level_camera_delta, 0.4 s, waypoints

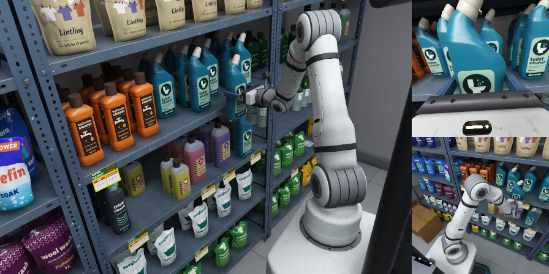R 92 483 1248, -72 1 69, 69 1 72, 98. Base. Camera 921, -3 49 87, 100 6 0

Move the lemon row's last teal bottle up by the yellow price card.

R493457580501500501490 B500500500
